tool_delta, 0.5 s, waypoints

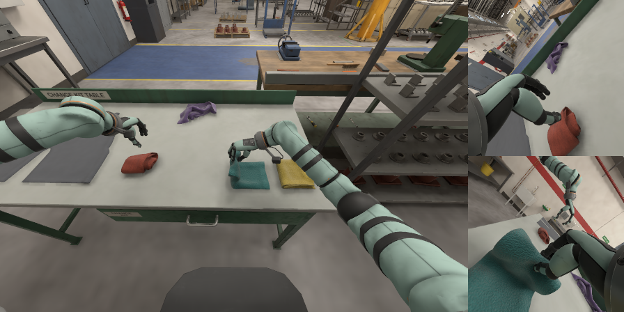R -4 454 377, -42 91 0, -91 -42 0, 4, tips 13 22 104, 18 38 104, 3 39 106. L -326 376 405, 0 100 9, 0 9 -100, 39, tips 13 -13 105, 18 -66 105, 3 -65 105. Base. Head 0 42. Camera 752, 0 76 65, 100 0 0

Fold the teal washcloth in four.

R500457496483501499496t505539480i495476484m502486491 L500500500500500500501t500500500i500501500m500500500 B500500500 E499500
